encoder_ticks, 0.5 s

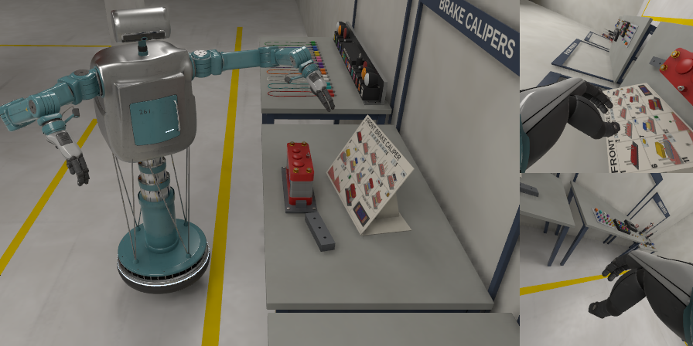R joints 93 62 -61 86 78 -79 11, 577 -395 318, 0 1 -100, 98 17 0, 59, tips 15 10 125, 24 84 125, 6 84 125. L joints 92 82 -68 93 71 -51 -10, 568 532 335, 37 37 -85, -91 33 -26, 30, tips 15 -24 124, 23 -69 125, 7 -69 125. Torso joints 298. Base. Camera 1869 -543 1074, -73 44 -53, 51 86 1
3109,2754,1354,3023,2941,1155,2177,59,15,10,125,24,84,125,6,84,125,3097,2980,1273,3111,2853,1463,1934,30,15,-24,124,23,-69,125,7,-69,125,298,0,0,2048

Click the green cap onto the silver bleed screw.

3110,2752,1353,3023,2939,1154,2178,59,15,10,125,24,84,125,7,84,125,3095,2981,1273,3109,2854,1466,1932,31,15,-24,124,23,-69,125,6,-69,125,298,47,88,2048
